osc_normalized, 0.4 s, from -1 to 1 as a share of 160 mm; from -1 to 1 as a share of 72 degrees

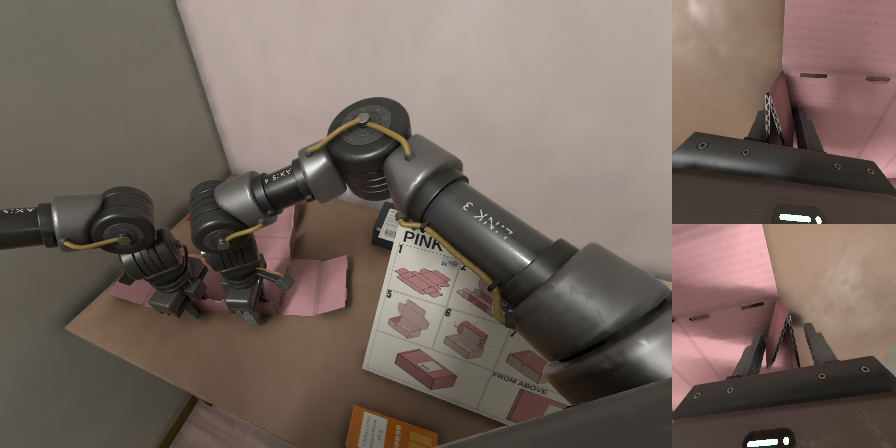R 454 87 33, 2 1 -100, -97 26 -1, 55. L 494 220 14, 6 -2 -100, 90 -43 6, 31. Base. Camera 125 -19 595, 68 -15 -72, -22 -98 0

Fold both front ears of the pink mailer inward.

[0.016, 0.011, -0.164, -0.002, 0.002, 0.003, 0.44, 0.030, -0.006, 0.194, -0.001, -0.002, 0.002, 0.17, 0.000, 0.000, 0.000]
